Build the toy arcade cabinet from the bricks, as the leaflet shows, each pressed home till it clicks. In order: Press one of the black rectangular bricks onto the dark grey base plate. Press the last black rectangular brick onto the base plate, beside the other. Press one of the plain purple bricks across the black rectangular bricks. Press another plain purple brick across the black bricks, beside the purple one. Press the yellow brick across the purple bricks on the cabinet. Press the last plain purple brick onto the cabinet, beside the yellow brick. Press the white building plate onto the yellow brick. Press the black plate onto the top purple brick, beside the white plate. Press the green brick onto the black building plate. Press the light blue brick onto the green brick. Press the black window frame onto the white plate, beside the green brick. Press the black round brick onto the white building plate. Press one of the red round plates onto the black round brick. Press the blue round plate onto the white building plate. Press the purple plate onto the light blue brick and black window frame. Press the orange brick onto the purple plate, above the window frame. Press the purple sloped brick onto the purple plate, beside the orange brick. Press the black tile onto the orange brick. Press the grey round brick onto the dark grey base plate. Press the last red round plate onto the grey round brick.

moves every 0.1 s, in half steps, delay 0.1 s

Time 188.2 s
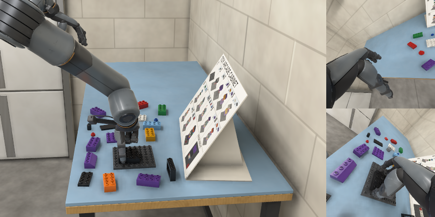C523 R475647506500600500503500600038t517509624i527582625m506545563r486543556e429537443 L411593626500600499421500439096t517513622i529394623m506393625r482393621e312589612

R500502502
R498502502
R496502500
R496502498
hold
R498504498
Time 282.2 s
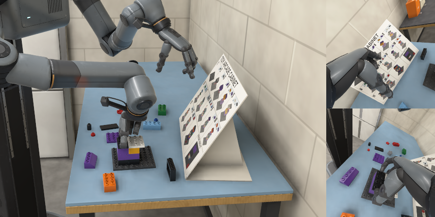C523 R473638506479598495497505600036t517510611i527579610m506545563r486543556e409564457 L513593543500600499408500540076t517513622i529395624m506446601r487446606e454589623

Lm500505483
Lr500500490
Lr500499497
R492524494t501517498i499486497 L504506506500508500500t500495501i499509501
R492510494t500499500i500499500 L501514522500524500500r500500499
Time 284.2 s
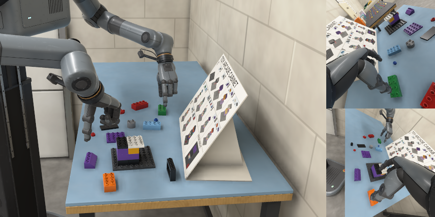C523 R458615478491600504561502579052t517500624i528593625m506544575r487540567e365536438 L505638598500600500475501597057t517503624i528404625m506456575r487460567e429569670

R454474419496540494500 L495506528500508502500
R460478427496536494500 L498504516
R466484435496532496500 L500502506500502500500
R470488445496526496500
R477492455494518496500
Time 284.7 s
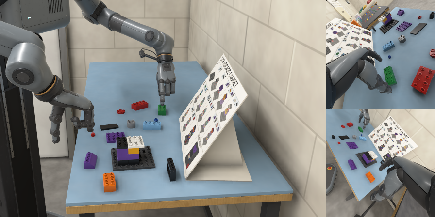C523 R447608458498600502585500553052t517500624i528593625m506544575r487540567e353511442 L503639603500600500481500598057t517503624i528404625m506456575r487460567e428567671

R481496467496512496500
R485500476498508498500 L500500500
R492500484498506500500
R498500494500502502500
R500500500
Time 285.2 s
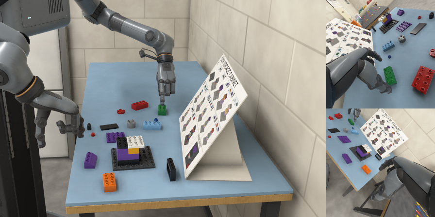C523 R443607451500600500590500544052t517500624i528593625m506544575r487540567e353504444 L503639603500600500481500598057t517503624i528404625m506456575r487460567e428567671

hold
hold
hold
L500516500
L502530500
L502536498
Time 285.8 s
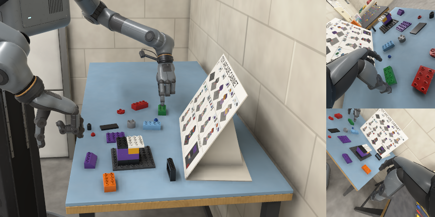C523 R443607451500600500590500544052t517500624i528593625m506544575r487540567e353504444 L503641603500600500481500598057t517503624i528404625m506456575r487460567e429569670

L500534500
L500528500
L500524500
L500516502
L500510500
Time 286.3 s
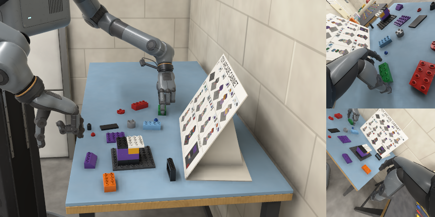C523 R443607451500600500590500544052t517500624i528593625m506544575r487540567e353504444 L504649603500600500481500598057t517503624i528404625m506456575r487460567e429571668

hold
hold
hold
L500504502t500496499i500507499
L500506502
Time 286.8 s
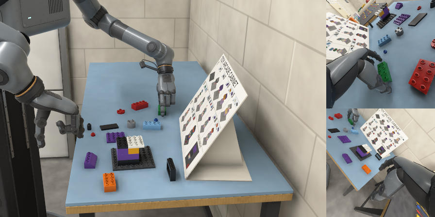C523 R443607451500600500590500544052t517500624i528593625m506544575r487540567e353504444 L504651603500600500481500598055t517502624i528406624m506456575r487460567e429572668

L500504500t500496500i500507496
Lt500495497i500506493
Lt500493493i500505493
Li500504493
Lt500496494i500503495
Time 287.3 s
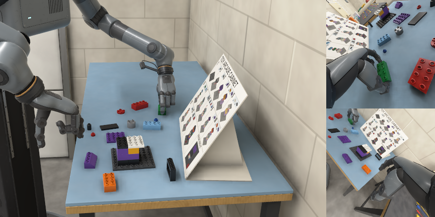C523 R443607451500600500590500544052t517500624i528593625m506544575r487540567e353504444 L504651603500600500481500598041t517494618i527416616m506456575r487460567e430572668

Lt500488502i499511500m500500498r500500499
Lt501475501i498522498m500500497r500500497
Lt503464496i498531493m500500497
Lt504464493m500500497r500500497
Lt506464491i498530489m500500497r500500497
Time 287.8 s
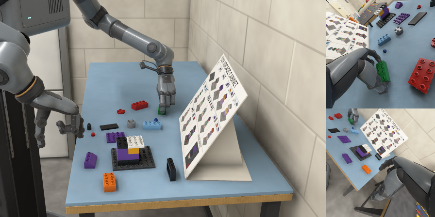C523 R443607451500600500590500544052t517500624i528593625m506544575r487540567e353504444 L504651603500600500481500598037t514491619i527419616m506456572r487460563e430572668

Lm500500497r500500497
Lm500500497r500500497
hold
Lm500500497r500499497
hold
Lt507465491m500500497
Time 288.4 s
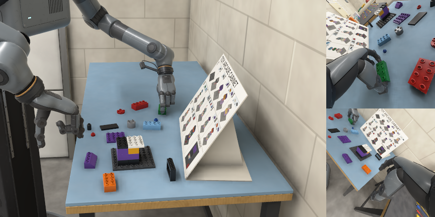C523 R443607451500600500590500544052t517500624i528593625m506544575r487540567e353504444 L504651603500600500481500598037t514491619i527419616m506456567r487459558e430572668

L498496496m500500497r500499499
L496478484502498500500
L489458466502496500500
L480454439500494500500
L474460415500494500500
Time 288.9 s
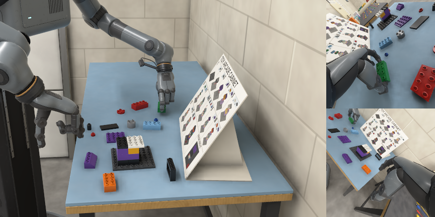C523 R443607451500600500590500544052t517500624i528593625m506544575r487540567e353504444 L502645598500600501479499598037t515491619i527419616m506456564r487458557e429572668

L471464403500494500500
L471470401500494498500
L471474401498494498500t508465491m500499500r500499499e499544454
L469476399498494500500
L469478399
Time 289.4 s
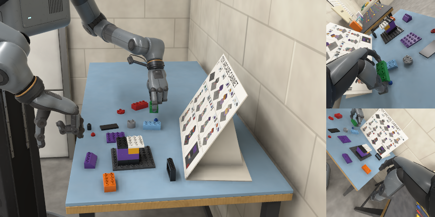C523 R443607451500600500590500544052t517500624i528593625m506544575r487540567e353504444 L494636571500600500473500596037t516491619i527419616m506455563r486457557e429582657

L469480399500496500500
L469482399500494500500
L469482399498494500500
L471484399498494498500
L469488399500494498500e506532416
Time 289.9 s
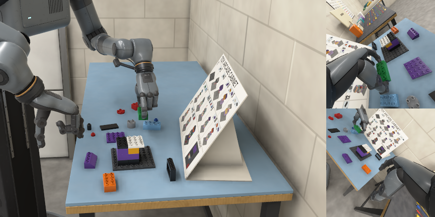C523 R443607451500600500590500544052t517500624i528593625m506544575r487540567e353504444 L486631542500600500469500595038t517491619i527419616m506455563r486457556e433592639

L469488399500494500500e504526414
L471490401498496500500
L473492411498496500500
L476496423500496500500
L480500435500496500500e517500452
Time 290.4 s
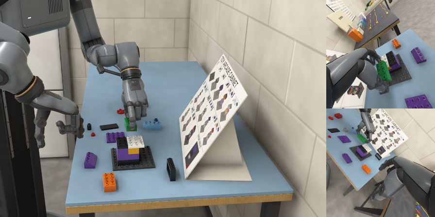C523 R443607451500600500590500544052t517500624i528593625m506544575r487540567e353504444 L478628516500600500464500593038t517491619i527419616m506455563r486457556e435597617

L485504448498496500500e527496469
L489506464e526494483
L493506478498498498500e518496491
L498504490e510498496
hold
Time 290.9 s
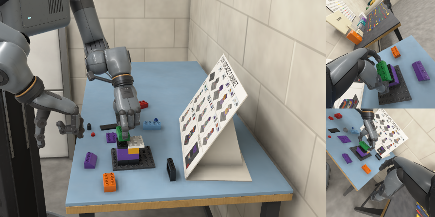C523 R443607451500600500590500544052t517500624i528593625m506544575r487540567e353504444 L474629505501600500462500592038t517491619i527419616m506455563r486457556e440596612

hold
hold
hold
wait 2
L498502502502504500500
L498502502504510498500
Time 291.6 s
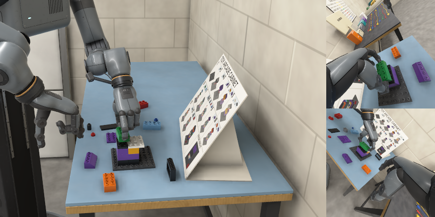C523 R443607451500600500590500544052t517500624i528593625m506544575r487540567e353504444 L474630505501600500463500593038t517491619i527419616m506455563r486457556e440596612

L498506500506510498500
L498510500504508498500
L500512500
L500510500
L498508500
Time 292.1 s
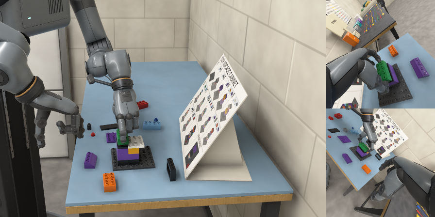C523 R443607451500600500590500544052t517500624i528593625m506544575r487540567e353504444 L474632505502600503468498595038t517491619i527419616m506455563r486457556e442595612

L498508500
L500506500
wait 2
L500504502
hold
L498504500
hold
L500504498
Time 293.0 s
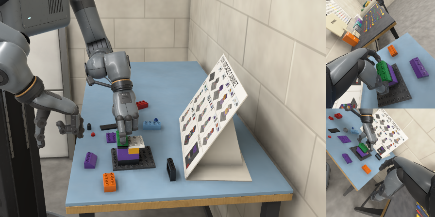C523 R443607451500600500590500544052t517500624i528593625m506544575r487540567e353504444 L474633505503600503468498595038t517491618i527419616m506455563r486457556e442595612

L502504498
L504504502
hold
L500504502502500500500
hold
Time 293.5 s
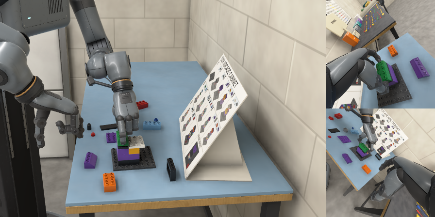C523 R443607451500600500590500544052t517500624i528593625m506544575r487540567e353504444 L474633505503600503469498595038t517491618i527419616m506455563r486457556e442595612

L500510502
L500518502502500502500
L500524502
L500530502504500502500
L500534502t503465493i498529490
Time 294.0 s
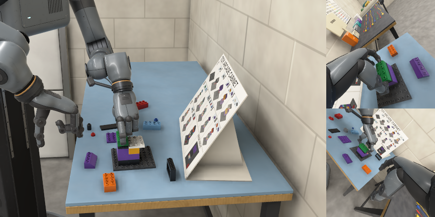C523 R443607451500600500590500544052t517500624i528593625m506544575r487540567e353504444 L474634504502600503469497595038t517491618i527419615m506455563r486457556e442595611

L500534504504500502500
hold
hold
R502502498 L500532504
L500530506504502500500
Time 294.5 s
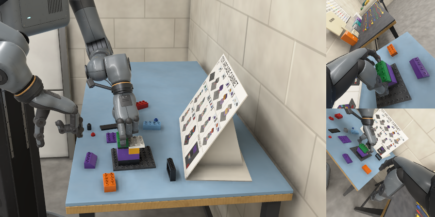C523 R443607451500600500590500544052t517500624i528593625m506544575r487540567e353504444 L474635504502600504468497595039t515493617i527421614m506455563r486457556e442595611

hold
hold
L498516506t502481499i499514497
R506502498 L500504508t500499500i500501500
L500502506t500501502i500500502
